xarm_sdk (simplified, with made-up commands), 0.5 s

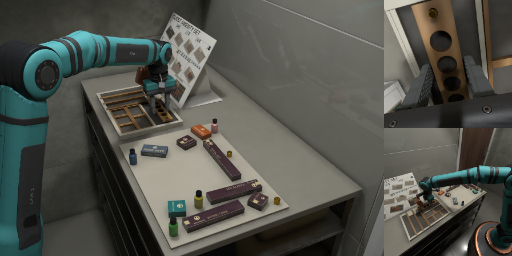R 583 514 39, 0 -1 -100, -99 -12 0, 44. Camera 311 -718 744, 26 81 -53, 95 -30 1
arm.set_servo_cartesian([582.9, 513.9, 39.1, -179.8, -0.3, -82.9])
arm.set_gripper_position(342)

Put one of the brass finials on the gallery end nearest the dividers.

arm.set_servo_cartesian([587.9, 498.4, 66.6, -179.9, -0.4, -82.4])
